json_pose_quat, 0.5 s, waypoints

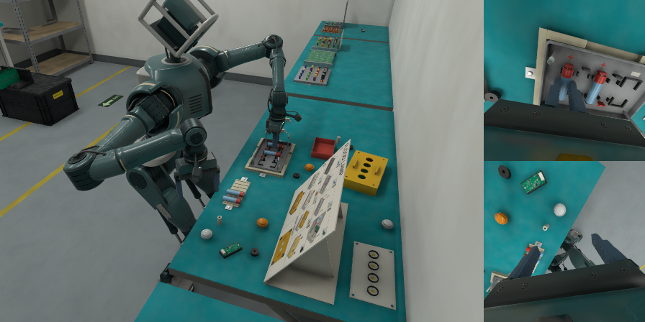R 274 -375 149, 1 0 -100, -76 -65 -1, 100. L 391 162 30, 1 -1 -100, 0 -100 1, 17. Base. Camera 644 -1100 826, -25 78 -57, 95 32 2
{"right": {"position": [0.274, -0.375, 0.149], "rotation": [0.004, -0.907, 0.421, -0.003], "gripper": 0.100}, "left": {"position": [0.391, 0.162, 0.030], "rotation": [0.007, 1.000, 0.000, 0.003], "gripper": 0.017}, "base": [0.000, 0.000, 0.000]}

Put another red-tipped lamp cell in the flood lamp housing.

{"right": {"position": [0.303, -0.287, 0.106], "rotation": [0.002, -0.967, 0.254, -0.007], "gripper": 0.033}, "left": {"position": [0.391, 0.162, 0.031], "gripper": 0.032}}
